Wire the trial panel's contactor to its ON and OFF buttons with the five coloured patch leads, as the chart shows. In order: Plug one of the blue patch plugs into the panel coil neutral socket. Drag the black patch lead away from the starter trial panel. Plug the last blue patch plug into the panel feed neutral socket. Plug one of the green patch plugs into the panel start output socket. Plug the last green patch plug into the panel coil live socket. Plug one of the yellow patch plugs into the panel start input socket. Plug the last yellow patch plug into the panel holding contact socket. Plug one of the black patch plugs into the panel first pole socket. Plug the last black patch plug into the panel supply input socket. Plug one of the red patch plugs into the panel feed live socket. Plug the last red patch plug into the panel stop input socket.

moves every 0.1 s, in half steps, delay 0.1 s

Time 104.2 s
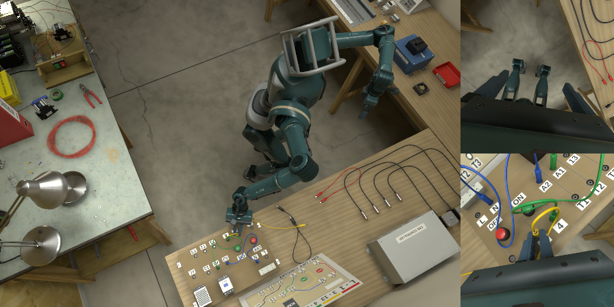C566 R515869313493581442401500513011e573774357 L660821449500600499466500406110e681784519

hold
hold
hold
R500500500
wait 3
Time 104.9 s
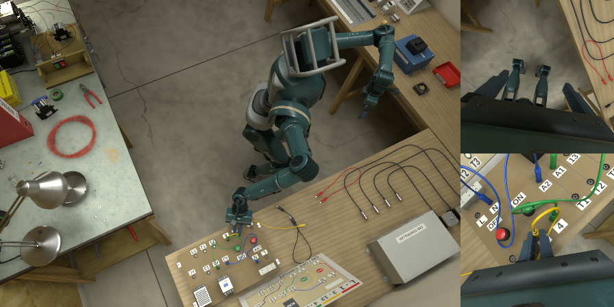C566 R515869313493582443401500513011e573774357 L660820449500600499466500406110e681783519

R500500500500500500515
hold
hold
hold
R500494502
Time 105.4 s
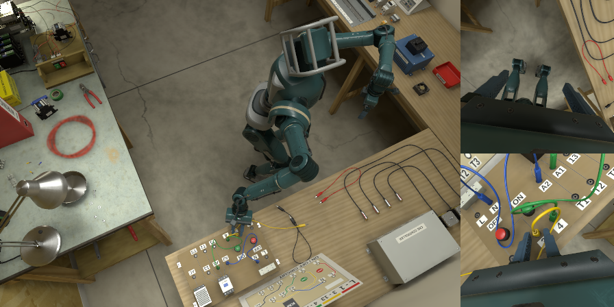C566 R515869313493582443401500513026e573774357 L660821449500600499466500406110e681784519

R500482508498498498500
R502464514496492496500
R506440522494484496500
R510424526492476496500
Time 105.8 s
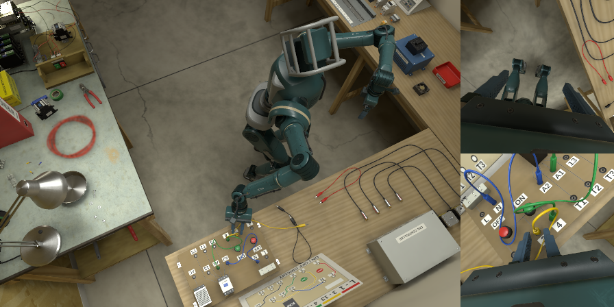C566 R515864315496581442401502510026e574772358 L660821449500600500466500406110e681784519

R514418530488464498500e502472520
R518422528486456500500
R524436520484450504500
R528452514482446508500
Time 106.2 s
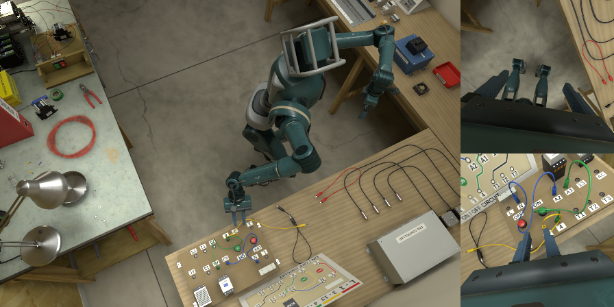C566 R518845322515575436402502479026e573764364 L660821449500600500466500406110e681784519

R532466510482444510500
R536476506480444510500e480496502
R540486502478446510500
R540492500478448510500
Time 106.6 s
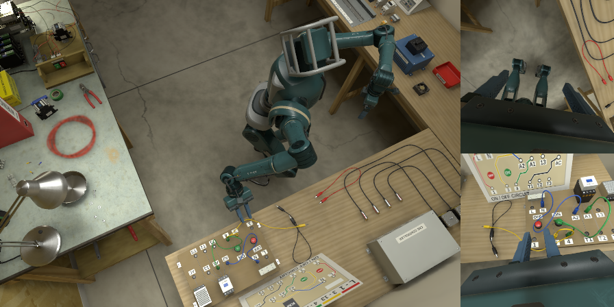C566 R526838324538568437420489441026e569762365 L660820449500600499465500406110e681783519

R540494500476448508500
R540496500474448510500
R540498498472450510500
R540498498470450510500e486506496
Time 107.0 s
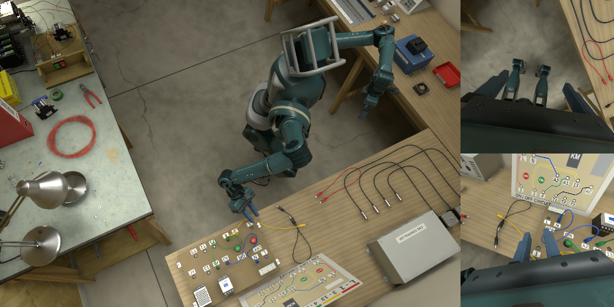C566 R534837324555561443446473420026e565762366 L660821449500600499466500406110e681784519

R538498498468452512500e490508496
R536500498466454512500e490506498
R538500500464454510500e488504498
R536498500462456510500e488504498
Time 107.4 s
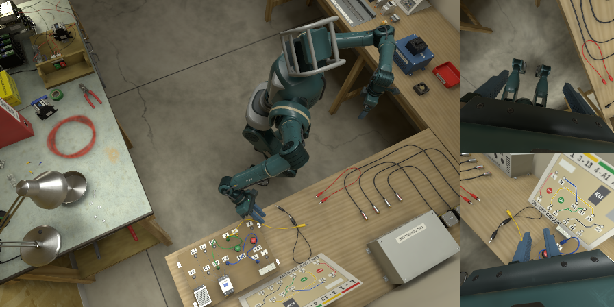C566 R544837324571553454485447417026e562763365 L660821449500600499466500406110e681784519

R536498500462458510500
R534500500460458508500
R534500500458458508500
R534502500458460508500
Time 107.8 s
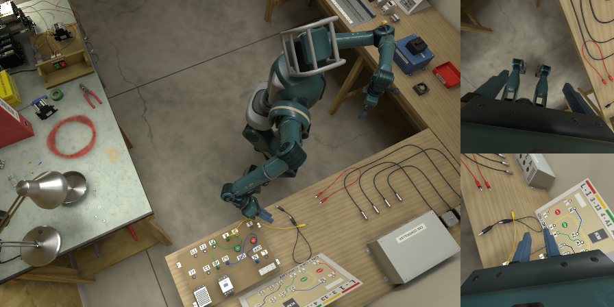C566 R551836324581546464512427433026e560763365 L660821449500600499466500406110e681784519

R536502498458462508500
R534502498458462508500e498506496
R534504500456462506500e498506496
R534506500454464505500e496504498
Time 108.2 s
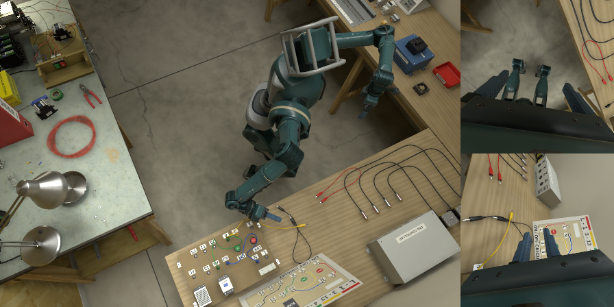C566 R559837323588541477534410472026e558764364 L660821449500600499466500406110e681784519

R534506500454464505500e494504498
R532506500454464503500e494504498
R532510500454466503500e494506496
R532512498452466503500e496506496
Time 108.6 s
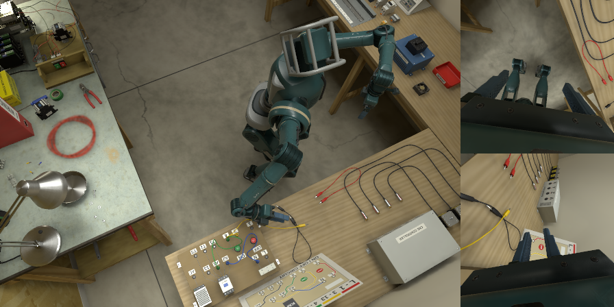C566 R567839323592538489539409515026e557765364 L660820449500600499466500406110e681784519

R532514500452466503500
R532518500452466503500
R530522500452468503500
R528524500452468505500
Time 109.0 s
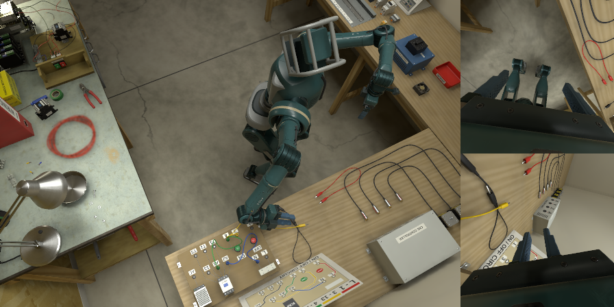C566 R573842323592538498534421552026e556766363 L660821449500600499466500406110e681784519

R526528500454466505500e504510492
R524534500454466505500e504514490
R522540500452466505500e500514492
R522542500452466505500e498514492
